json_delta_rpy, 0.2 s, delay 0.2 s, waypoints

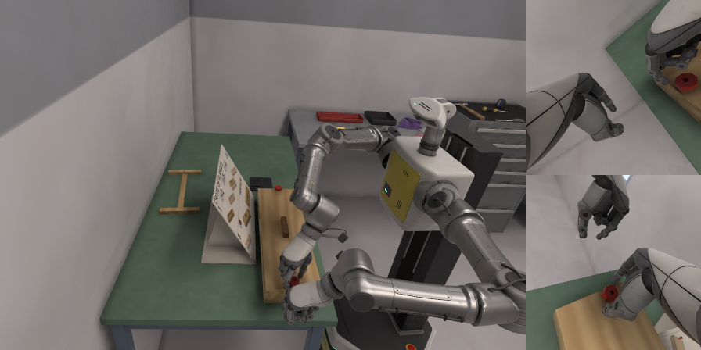R 581 341 91, 0 0 -100, 80 59 0, 28, tips 14 20 134, 17 81 136, 7 47 80, -11 43 71. L 598 478 103, 0 0 -100, -100 8 0, 14, tips 15 -29 134, 16 -72 135, 7 -47 80, -11 -43 71. Base. Camera 799 1021 866, -12 -85 -51, -99 10 7

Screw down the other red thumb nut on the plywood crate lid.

{"right": {"position": {"x": -0.6, "y": -4.6, "z": 17.8}, "rotation": {"roll": 0.0, "pitch": 0.2, "yaw": -0.4}, "grip": 0.28, "thumb": {"thumb_x": 0.2, "thumb_y": -0.4, "thumb_z": 0.0}, "index": {"index_x": 0.0, "index_y": -0.5, "index_z": 0.0}, "middle": {"middle_x": 0.0, "middle_y": 0.3, "middle_z": -0.4}, "ring": {"ring_x": 0.0, "ring_y": 0.0, "ring_z": 0.1}}, "left": {"position": {"x": 0.0, "y": -0.7, "z": 0.3}, "thumb": {"thumb_x": -0.3, "thumb_y": 0.9, "thumb_z": -0.7}, "index": {"index_x": -0.1, "index_y": 0.1, "index_z": -0.1}, "middle": {"middle_x": -0.1, "middle_y": -0.3, "middle_z": -0.1}, "ring": {"ring_x": 0.0, "ring_y": 0.0, "ring_z": 0.1}}}
